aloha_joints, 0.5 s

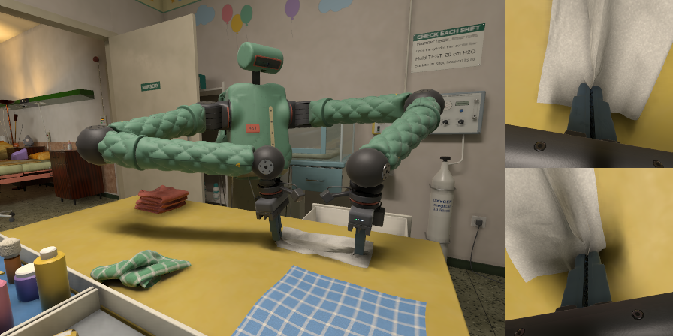R joints 77 42 -90 111 84 -79 21, 687 -96 847, -7 14 -99, 74 -66 -15, 2. L joints 92 28 -108 90 97 -79 -72, 806 79 843, -14 5 -99, -73 67 14, 2. Torso joints 652. Base. Camera 1330 -298 1143, -97 20 -16, 21 98 -2
[1.605, 0.494, -1.892, 1.572, 1.693, -1.378, -1.260, 0.02, 1.346, 0.736, -1.570, 1.946, 1.466, -1.384, 0.366, 0.02, 0.652, 0.000, 0.000, 0.000]

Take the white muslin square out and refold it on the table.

[1.602, 0.501, -1.888, 1.582, 1.677, -1.354, -1.256, 0.11, 1.352, 0.733, -1.580, 1.945, 1.439, -1.394, 0.373, 0.11, 0.652, 0.000, 0.000, 0.000]
